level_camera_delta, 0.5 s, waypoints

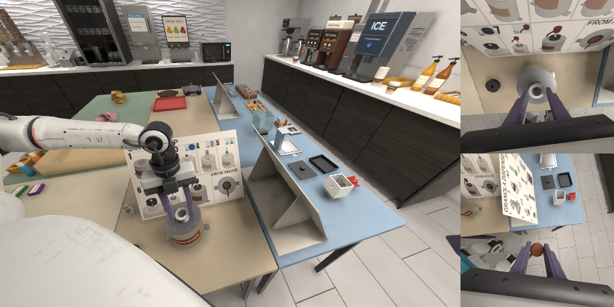R 346 233 81, 0 95 30, 100 0 0, 32. L -153 451 250, 5 99 -16, 94 1 34, 47. Base. Head 30 40. Camera 593, 0 64 77, 100 0 0

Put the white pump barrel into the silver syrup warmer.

R500500500500500500490 L499485501500500500513 B500500500 E500500
